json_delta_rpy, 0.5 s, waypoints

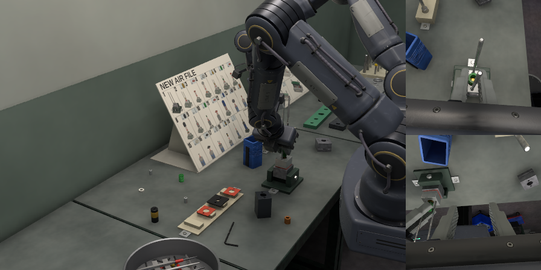R 425 -247 183, -47 9 -88, -18 -98 0, 47. L 363 -117 112, -13 -66 -74, -98 18 1, 14. Base. Camera 77 1126 721, 36 -84 -41, -92 -39 -2

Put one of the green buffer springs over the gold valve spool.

{"right": {"position": {"x": -0.2, "y": 0.0, "z": 0.1}}, "left": {"position": {"x": -0.5, "y": -0.1, "z": -10.2}, "grip": 0.07}}
